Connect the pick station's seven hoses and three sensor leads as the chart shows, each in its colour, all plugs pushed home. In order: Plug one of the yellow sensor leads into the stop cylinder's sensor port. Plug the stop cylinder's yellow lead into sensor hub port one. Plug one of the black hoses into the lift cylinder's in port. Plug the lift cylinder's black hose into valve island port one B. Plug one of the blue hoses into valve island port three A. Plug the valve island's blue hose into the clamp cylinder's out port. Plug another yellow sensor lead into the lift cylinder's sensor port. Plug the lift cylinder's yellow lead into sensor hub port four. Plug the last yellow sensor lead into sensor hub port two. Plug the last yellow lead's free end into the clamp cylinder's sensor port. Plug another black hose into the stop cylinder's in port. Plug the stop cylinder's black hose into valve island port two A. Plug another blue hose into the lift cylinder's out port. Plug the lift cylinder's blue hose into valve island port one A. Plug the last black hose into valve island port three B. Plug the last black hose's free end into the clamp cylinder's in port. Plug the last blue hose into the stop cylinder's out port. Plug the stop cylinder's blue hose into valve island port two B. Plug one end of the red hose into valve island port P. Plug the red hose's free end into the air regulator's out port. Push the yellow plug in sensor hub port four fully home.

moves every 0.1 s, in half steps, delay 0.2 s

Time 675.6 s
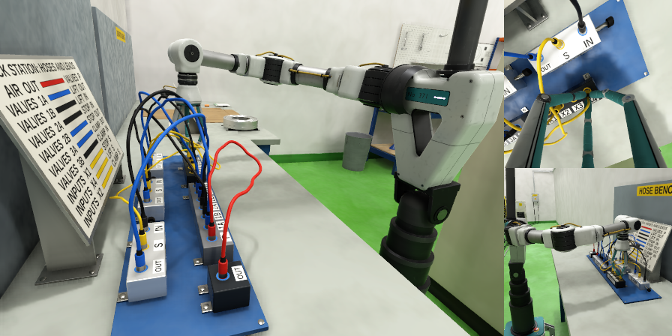C520 R452568469500600500566500575006t500490699i509505699m492504700e522503525

Rt500526488i466480481m534480480
Rt500533483i458475474m542475473
hold
R502498496i458475473m542475472
R502500494t500533483i457475472m543475471
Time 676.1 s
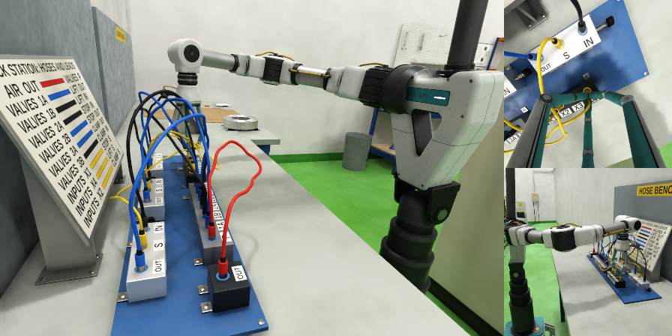C520 R452568469500600500566500575001t500494698i507504699m494504699e522503525

R502504494i456474472m544474471
R502506496t500536481i453472468m547472467
hold
hold
R498506494
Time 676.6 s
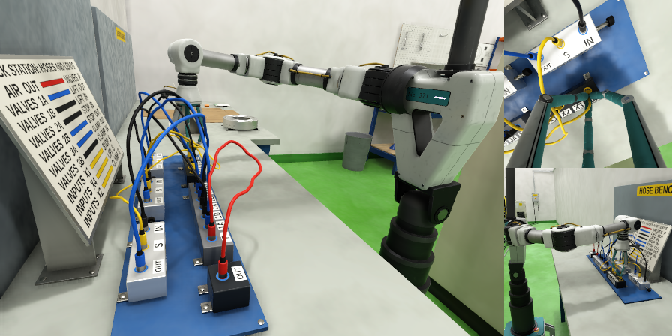C520 R452568469500600500566500575001t500495697i507505699m494504699e521503525

R496506492
R497508490
R498508492
hold
hold
R498508494
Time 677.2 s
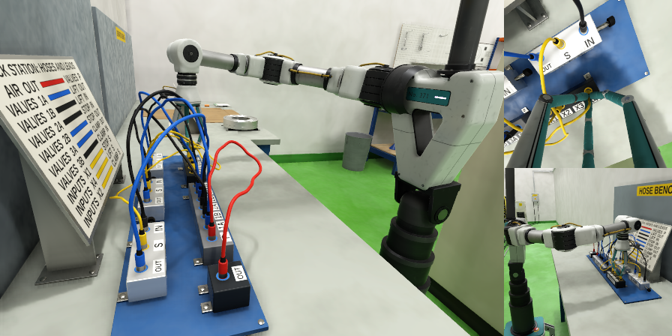C520 R452568469500600501566499575001t500495697i507506699m494505699e521503524

R498508492
R498510492
R498512492
hold
R500514492
R500516494498498502500
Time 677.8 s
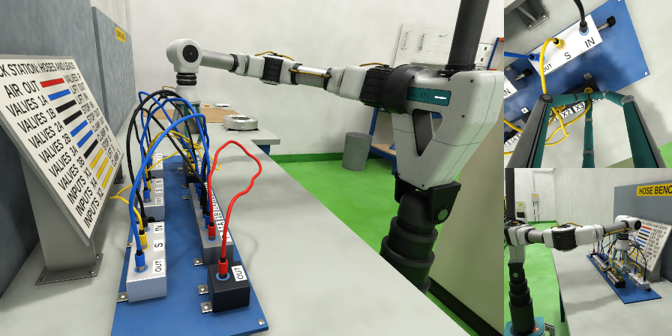C520 R452569468500600501566499575002t500495697i507506699m494505699e521503523

R500518494
R500520494
hold
hold
R498518494
R500514494
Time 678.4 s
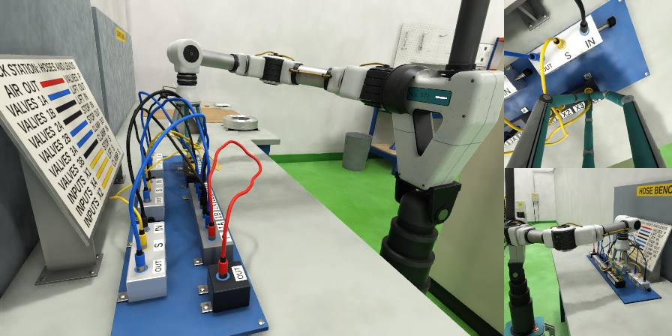C520 R452569468500600501566499575002t500495697i507506699m494505699e521503523

R500510494
R500506496
R500502496
R500500496
R500498496
hold
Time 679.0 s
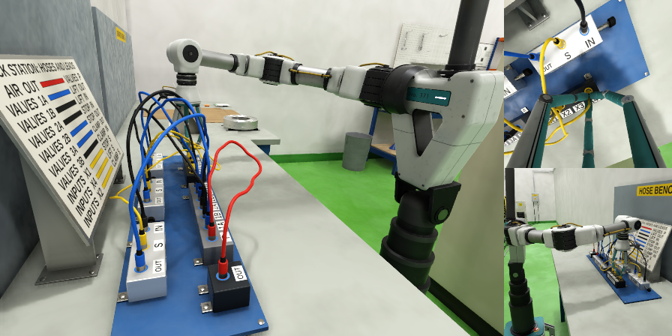C520 R452569468500600501566499575002t500495697i507506699m494505699e521503523

hold
R502496496
R502494496
R502492496
R502490496
hold
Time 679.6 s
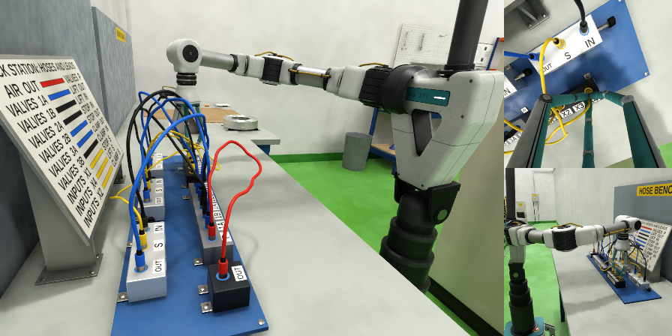C520 R452568469501600501566499576001t500495697i507505699m494505699e521503524

hold
hold
R502494496
R502496496t500534482i454472469m546472468
Rt500523488i466479479m534479478
Rt500501498i491493494m508494494
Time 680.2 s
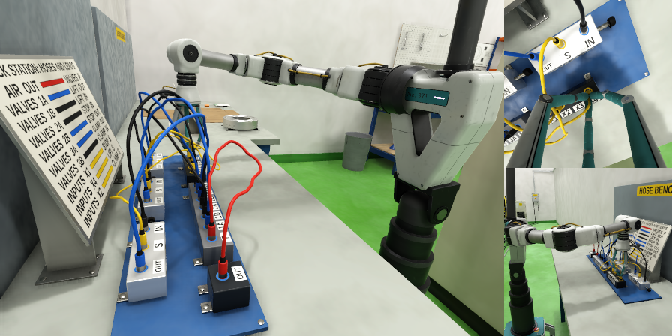C520 R452568469501600501566499576001t500495697i507505699m494505699e521503524

Rt500485502i510505500m489505500
Rt500483503i513507501m486508501
Rt500486502i514508502m485509502
Rt500496501i506503501m494504501
Ri501500500m499500500
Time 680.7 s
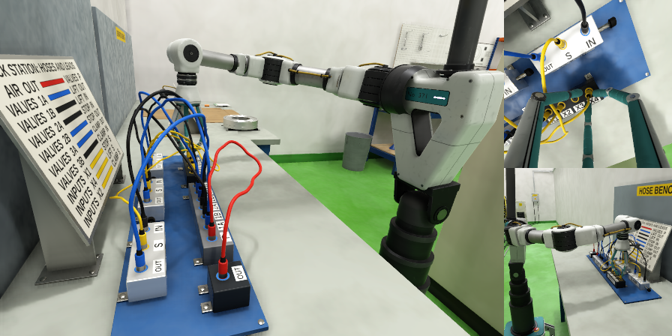C520 R452568468500600500565500576028t500478699i517510699m483510699e521503524

Rt500501500i499499500m502499500
R502490498
R502480498t500501500
R502460498
R504442498t500497500i502502500m497501500
R504426498t500491500i507504500m492504500
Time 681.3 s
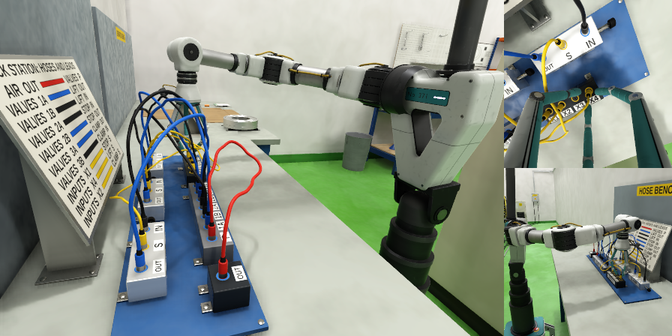C520 R452567468500600500565500576032t500477700i520511699m481511699e521503524

R510416499t500487500i511507500m488507500
R528402498i509505500
R554390497
R586392495
R612404494e538472540
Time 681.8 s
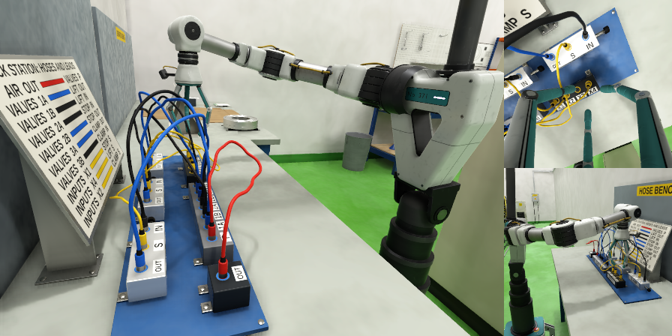C520 R454552468500600500566500576059t500464700i531518699m469518700e521499524

R631426489
R641444482
R648462472
R648476466
R650482462
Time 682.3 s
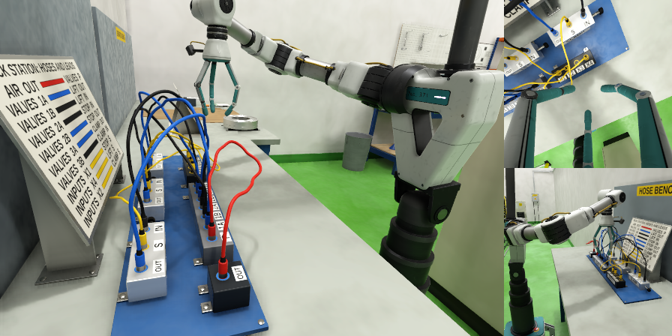C520 R477535466499600500565501576060t500464700i531518699m468518700e528493531

R648484460e521496521
R636488463e517492515
R618490468
R591492475
R567494482
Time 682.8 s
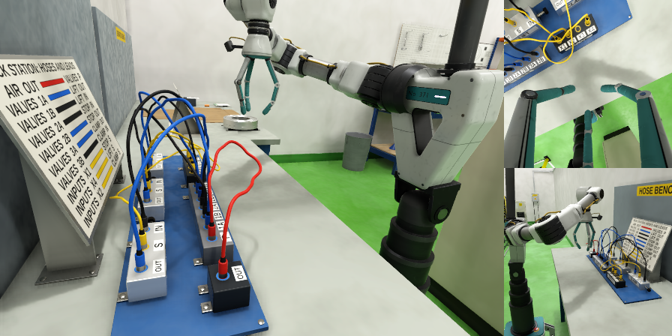C520 R505532459498600500565501576060t500464700i531518699m468518700e533492536

R541494488
hold
hold
hold
hold
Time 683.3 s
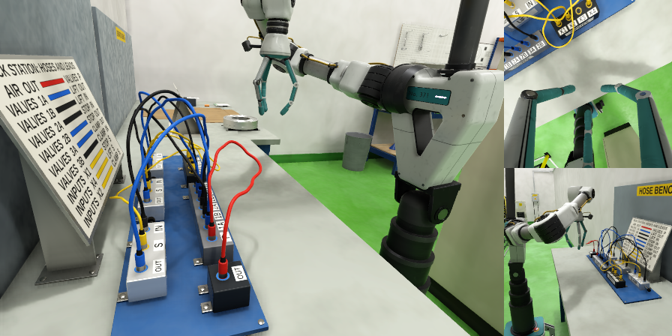C520 R515531456499600500565500576060t500464700i531518699m468518700e533491536

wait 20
R486500503t500506500i495497500m505497500
R464504508t500512500i491495500m510494500
R435510517t500513500i490494500m510494500
R415512521t500506500i490494500m510494500
R403514525t500505500i496498500m504498500
